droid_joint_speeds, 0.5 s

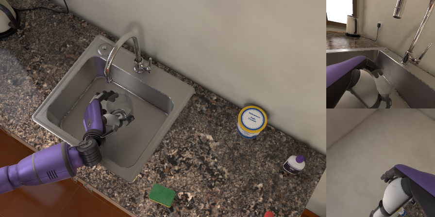R joints 33 32 -24 125 -112 32 -109, 668 -42 1530, -6 100 3, 97 5 24, 168, tips 26 -19 216, 37 182 218, 7 183 219, -22 184 213, -49 181 180. L joints -10 17 10 103 -34 -73 134, 588 801 849, 65 31 -69, 44 -90 0, 104, tips 27 -19 218, 41 -147 219, 11 -150 219, -18 -75 98, -39 -73 89. Torso joints 679. Camera 659 24 2668, 6 37 -93, 98 -21 -2

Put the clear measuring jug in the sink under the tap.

[0.00, 0.00, 0.00, 0.00, 0.00, 0.00, 0.00, 0.00, 0.000, 0.000, 0.000, 0.000, 0.000, 0.000, 0.000, 0.000, 0.000, 0.000, 0.000, 0.000, 0.000, 0.000, 0.000, 0.00, 0.00, 0.00, 0.00, 0.00, 0.00, 0.00, 0.47, -0.001, 0.016, 0.002, -0.001, -0.009, 0.000, 0.001, -0.008, 0.002, 0.000, 0.000, 0.000, 0.000, 0.000, 0.000, 0.000]
